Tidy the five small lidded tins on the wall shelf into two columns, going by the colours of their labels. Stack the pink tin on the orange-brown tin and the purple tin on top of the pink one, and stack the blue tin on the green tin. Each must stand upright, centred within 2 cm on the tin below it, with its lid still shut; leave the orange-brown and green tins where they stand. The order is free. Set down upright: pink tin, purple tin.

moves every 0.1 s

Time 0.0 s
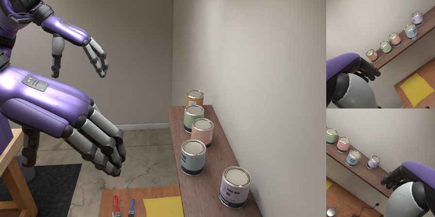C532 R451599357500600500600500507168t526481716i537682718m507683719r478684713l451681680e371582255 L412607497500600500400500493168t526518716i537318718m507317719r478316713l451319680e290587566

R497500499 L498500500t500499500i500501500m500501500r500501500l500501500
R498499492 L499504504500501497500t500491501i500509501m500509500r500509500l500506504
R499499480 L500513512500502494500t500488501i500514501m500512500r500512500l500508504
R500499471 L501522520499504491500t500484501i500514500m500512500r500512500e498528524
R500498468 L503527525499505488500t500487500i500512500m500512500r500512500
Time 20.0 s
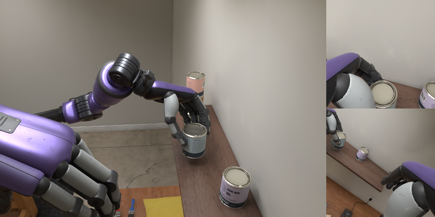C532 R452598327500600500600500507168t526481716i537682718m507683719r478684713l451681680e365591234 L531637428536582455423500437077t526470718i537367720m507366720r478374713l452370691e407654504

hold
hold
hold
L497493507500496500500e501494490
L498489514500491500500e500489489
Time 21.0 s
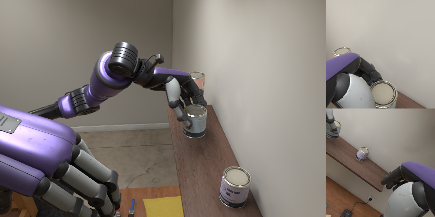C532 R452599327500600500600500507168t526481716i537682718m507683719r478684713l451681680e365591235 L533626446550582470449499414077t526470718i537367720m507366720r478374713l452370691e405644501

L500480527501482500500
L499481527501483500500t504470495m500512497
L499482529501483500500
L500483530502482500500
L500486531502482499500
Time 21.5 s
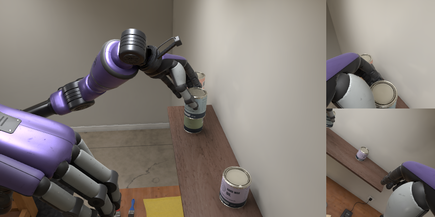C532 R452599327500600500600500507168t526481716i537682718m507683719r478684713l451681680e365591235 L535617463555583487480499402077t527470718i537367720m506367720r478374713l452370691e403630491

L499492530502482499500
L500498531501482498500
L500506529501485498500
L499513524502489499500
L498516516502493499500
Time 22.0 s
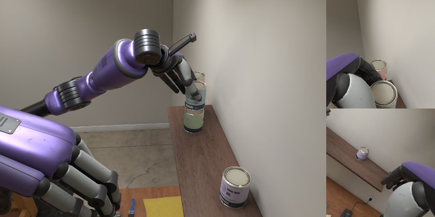C532 R452599327500600500600500507168t526481716i537682718m507683719r478684713l451681680e365591234 L537619480556583503506499400077t527470718i537367720m506367720r478374713l452370691e401625482

L497516506t501470494e503508489
L496513500e502506489
L497509498
hold
L496499494t501478497i500514498m501509498
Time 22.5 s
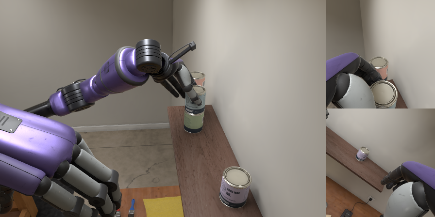C532 R453599327500600500600500507168t526481716i537682718m507683719r478684713l451681680e365591235 L537625481557582504507500400077t526470718i537367720m506367720r478374713l452370691e403630488

Lt500492499i500505499m500503499
L497501500t500501500i500499500m500499500r500499500l500499500
Lt500502500i500498500m500498500r500497500l500497500
Lt500503500i500497500m500497500r500496500l500496500
Lt500503500i500496500m500495500r500495500l500495500
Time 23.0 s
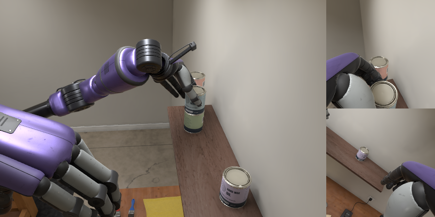C532 R452599327500600500600500507168t526481716i537682718m507683719r478684713l451681680e365591234 L537625480557582504507500400084t526474718i537364720m506364720r478371713l451367691e403630487

Lt500511500i500489500m500489500r500482500l501484500
Lt500514500i500489500m500489500r500481500l500481500
Lt500509500
L497501499t500502500
L498501499
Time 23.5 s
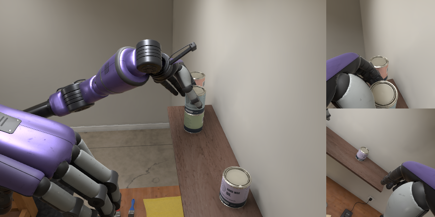C532 R452599327500600500600500507168t526481716i537682718m507683719r478684713l451681680e365591235 L537626480557582504507500400106t526485718i537353720m506352720r478351713l451347691e403630487

hold
hold
hold
hold
L490490499
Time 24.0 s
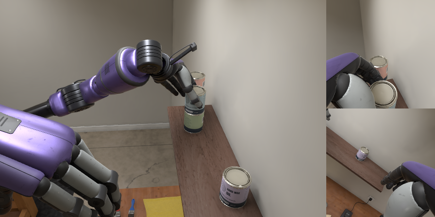C532 R452599327500600500600500507168t526481716i537682718m507683719r478684713l451681680e365591235 L537625480557582504507500400106t526485718i537353720m506352720r478351713l451348691e403630487

L483480497500501499500
L474470491500503498500
L470466484499504498500e491480497
L471470475499506497500e489475502
L473481467498507498500e491480500
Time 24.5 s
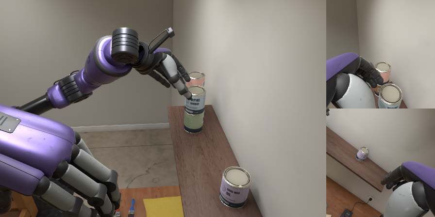C532 R452598327500600500600500507168t526481716i537682718m507683719r478684713l451681680e365591235 L525610471564577500500501400106t526485718i537352720m506352720r478351713l451347691e399624497

L481495459497507498500e496490493
L489505454498508499500e498492488
L499512450498509499500e498490484
L504513450498509499500e498488481
L506514452498509498500e501494481
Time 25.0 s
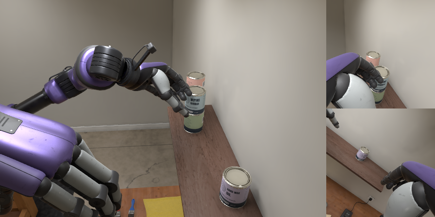C532 R453599327500600500600500507168t526481716i537682718m507683719r478684713l451681680e365591235 L524615445569571490487500401106t526485718i537352720m506352720r478351713l451348691e396618499

L508514454497510497500e508507480
L511516455497510497500e512517478
L514519456498509496500e514520477
L516520455498509495500e514522478
L515520454498509495500e513523478
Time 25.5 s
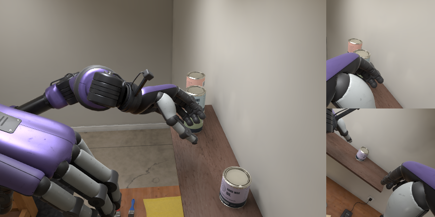C532 R453599327500600500600500507168t526481716i537682718m507683719r478684713l451681680e365591234 L532625420572566478471499404106t526485718i537352720m506352720r478351713l451348691e399622492

L514518455498509494500
L513518456498509494500
L514519459498509494500
L514519461498508494500e511524478
L512516470498505495500e508519479
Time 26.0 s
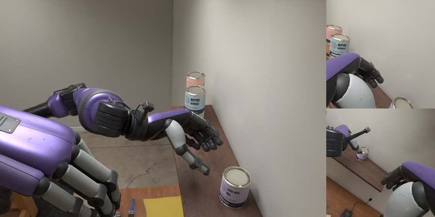C532 R452599327500600500600500507168t526481716i537682718m507683719r478684713l451681680e365591234 L541635397573559466458500409106t526485718i537352720m506352720r478351713l451348691e403631483

L508511479
L502504490
L497499497499501499500
hold
L498499501
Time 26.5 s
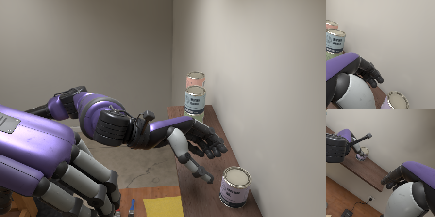C532 R452598327500600500600500507168t526481716i537682718m507683719r478684713l451681680e365591234 L543637393574557464456500410106t526485718i537352720m506352720r478351713l451348691e404633480

L500501500t500498500m501501500r500501500l500501500
L506505496t500499500i500501500
L512510492
L517515489e504512469
L520518488e501506466
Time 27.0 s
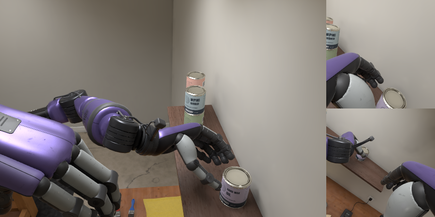C532 R452599327500600500600500507168t526481716i537682718m507683719r478684713l451681680e365591235 L550643389573558464456500410104t526484718i537353720m507353720r478352713l451349691e405635475

L519516489e501508464
L516513492
L512510493
L508507495t500496500i500504500m500505500r500504500l500504500
L503504497t500488500i500512500m500512500r500512500l500512500
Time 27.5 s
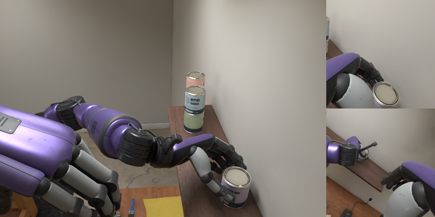C532 R452599327500600500600500507168t526481716i537682718m507683719r478684713l451681680e365591235 L559650385573558464456500410100t526482718i537355720m507355720r478354713l452351691e405637465

L501502499i500512500m500512500r500512500l500512500
Lt500489500i500512500m500513500r500512500l500511500
Lt500491500i500512500m500513500r500512500l500512500
Lt500502500i500501500m500501500r500507500l500506500
Lt501490498i500504499m500501498
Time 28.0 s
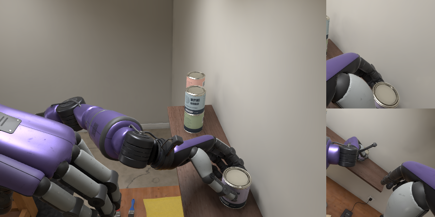C532 R452599327500600500600500507168t526481716i537682718m507683719r478684713l451681680e365591235 L560650385574557464456500410080t526474718i537368720m507368720r478372713l451369691e405637464

Lt501477496i499508498m500503497
Lt502469495i499514498m500507498
Lm500508498
Lt502470495i500518497m500512498r500503500l500503500
L497498501m500513498
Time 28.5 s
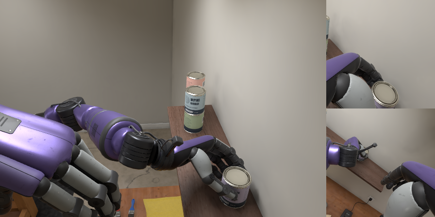C532 R452599327500600500600500507168t526481716i537682718m507683719r478684713l451681680e365591235 L560650385574557464456500410077t526470717i537367719m507366719r478372713l451369691e405637464

Li499519497
Lr501505499
hold
L496498500
Li500518497r500502499
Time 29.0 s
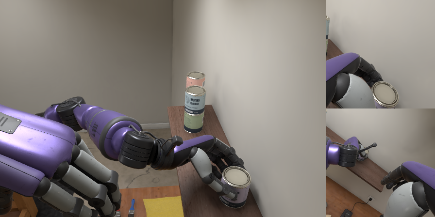C532 R452599327500600500600500507168t526481716i537682718m507683719r478684713l451681680e365591235 L559650385574557464456500410076t526470717i536368719m507367720r478374713l451371691e405637464

L497494501
L497487502
L496478505
L494472510
L494473513
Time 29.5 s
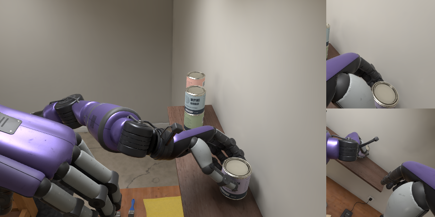C532 R453599326500600500600500507168t526481716i537682718m507683719r478684713l451681680e365591235 L559641388574557464456500410076t526470717i537368719m507367720r478375712l451371691e404634465

L494480514e498497490
L496488510
hold
hold
L497499498
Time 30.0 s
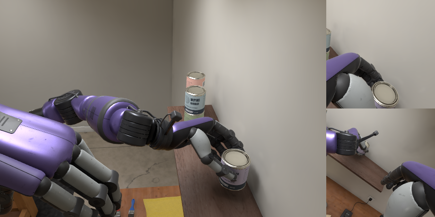C532 R453599327500600500600500507168t526481716i537682718m507683719r478684713l451681680e365591235 L559637391573558464456500410076t526470717i537368719m507367720r478375712l451371691e403631468

hold
hold
hold
L496498501
hold
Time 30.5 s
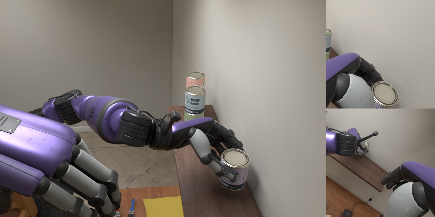C532 R452599327500600500600500507168t526481716i537682718m507683719r478684713l451681680e365591235 L558637391574557464456500410076t526470717i537368719m507367720r478375712l451371691e403631468

hold
hold
hold
L496491509
L495483520
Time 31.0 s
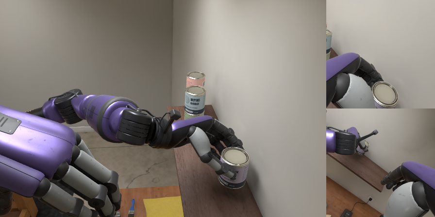C532 R452599327500600500600500507168t526481716i537682718m507683719r478684713l451681680e365591235 L558636392574557464456500410076t526470717i537368719m507367720r478375712l451371691e403630469

L494474532
L494470540e499495511
L494467544e497493514
L494467544e497494512
L494468543e497496510
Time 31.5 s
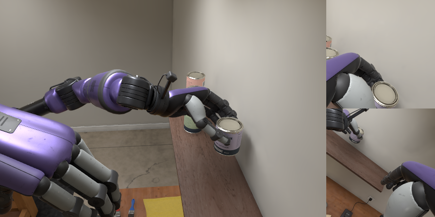C532 R452599327500600500600500507168t526481716i537682718m507683719r478684713l451681680e365591235 L556619416574557464456500410076t526470717i537368719m507367720r478375712l451371691e401624485

L494468542e498496508
L494470543e498496507
L494471544e498498506
L493471546e498498507
L493473546e497498507
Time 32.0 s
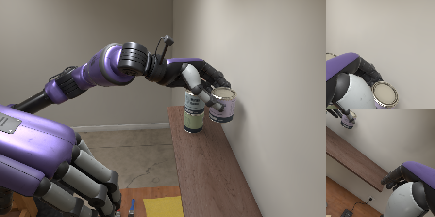C532 R452599327500600500600500507168t526481716i537682718m507683719r478684713l451681680e365591234 L555604440573558464456500410076t526470717i537368719m507367720r478375712l451371691e396619500

L492476547e498499508
L492478547e498501508
L491479548e498502508
L490481548e498502509
L489484549e498503510
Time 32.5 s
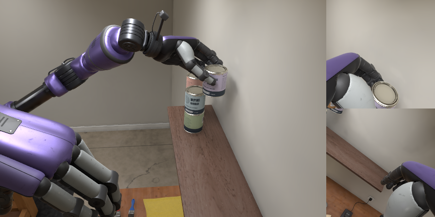C532 R453599327500600500600500507168t526481716i537682718m507683719r478684713l451681680e365591234 L551593467573558464456500410076t526470717i537368719m507367720r478375712l451371691e390616515

L489485550500499499500e498504511
L488489550e498506511
L487491550e498507512
L487494550e499508512
L487495551e498509512
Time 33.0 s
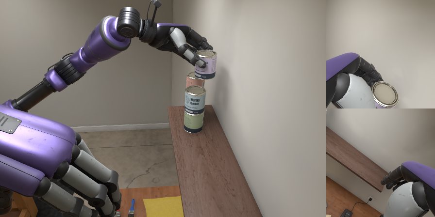C532 R452598327500600500600500507168t526481716i537682718m507683719r478684713l451681680e365591235 L546589496574557465456501410076t526470717i537368719m507367720r478375712l451371691e383618532

L486499551e498510513
L485503549e498512514
L487508542e500514513
L490514532e502515509
L494516517
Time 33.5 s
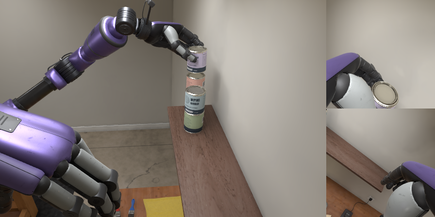C532 R452598327500600500600500507168t526481716i537682718m507683719r478684713l451681680e365591234 L541594519574557464456501410076t526470717i537368719m507367720r478375712l451371691e375624549

L497515504
L498511497
L498507497500500501500
L497503499
L497500501t501477497i500513498m501509498r500501500
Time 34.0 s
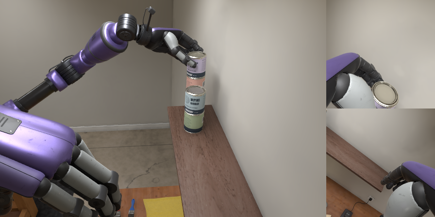C532 R452599327500600500600500507168t526481716i537682718m507683719r478684713l451681680e365591234 L541600519574557464457500410076t526470717i537368719m507367720r478375712l451371691e374628553

L497499500t500492499i500505499m500503499
L497500499t500501500i500499500m500499500r500499500l500499500
Lt500502500i500498500m500498500r500498500l500497500
Lt500503500i500497500m500497500r500496500l500496500
Lt500503500i500496500m500496500r500495500l500495500
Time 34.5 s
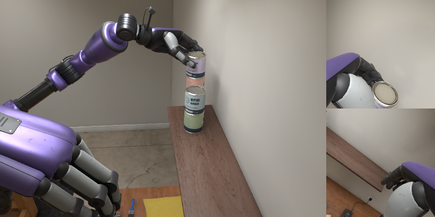C532 R452599327500600500600500507168t526481716i537682718m507683719r478684713l451681680e365591234 L541600519574557464456500410083t526474718i537365719m507364720r478372712l451368691e374628553

Lt500510500i500488500m500488500r500482500l500482500
Lt500511500i500487500m500488500r500481500l501485500
Lt500508500i500491500
L499499499r500494500l500494500
L499499498
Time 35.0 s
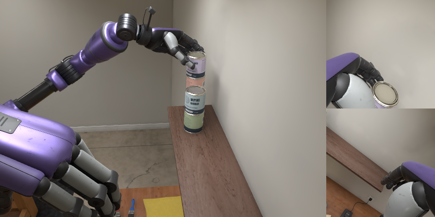C532 R452599327500600500600500507168t526481716i537682718m507683719r478684713l451681680e365591234 L541600519574557464456500410106t526484718i537352719m507352720r478352713l452351691e374628553

Ll500497500
L498499499
hold
hold
L489493503
L479486508
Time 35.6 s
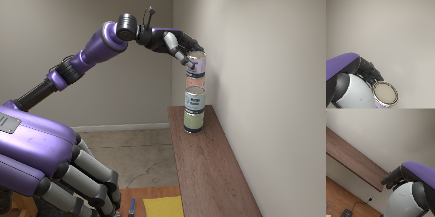C532 R453599327500600500600500507168t526481716i537682718m507683719r478684713l451681680e365591234 L540600519574557464457500410106t526484718i537352719m507352720r478351713l452348691e373628554

L466479512e495494502
L457476513t500504500i500496500m500496500r500496500l500496500
L452473513t500506500i500494500m500494500r500494500l501499500
L454475513l501500500
L457477512l500497499e491493504
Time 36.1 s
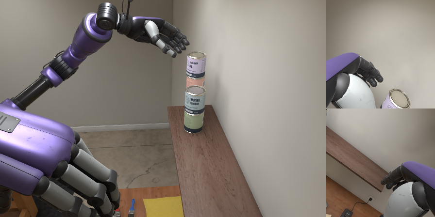C532 R452598327500600500600500507168t526481716i537682718m507683719r478684713l451681680e365591235 L518588526576555465458501409116t526489718i537347719m507346720r478346713l453347691e362626564

L461479511e492492502
L468482509
L476487505
L487493502
L496497500
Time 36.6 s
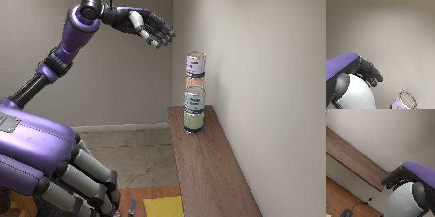C532 R452598327500600500600500507168t526481716i537682718m507683719r478684713l451681680e365591235 L503580531575556465457500410118t526490718i537346719m507346720r478346713l452342690e354624569

L500500499
hold
hold
hold
hold
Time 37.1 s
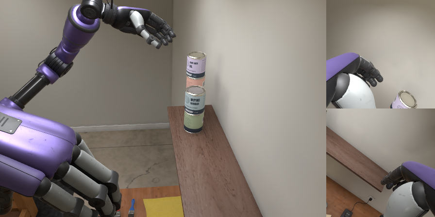C532 R453599327500600500600500507168t526481716i537682718m507683719r478684713l451681680e365591235 L504581530574557464456500410118t526490718i537346719m507346720r478346713l452342690e354624569

hold
hold
hold
hold
hold
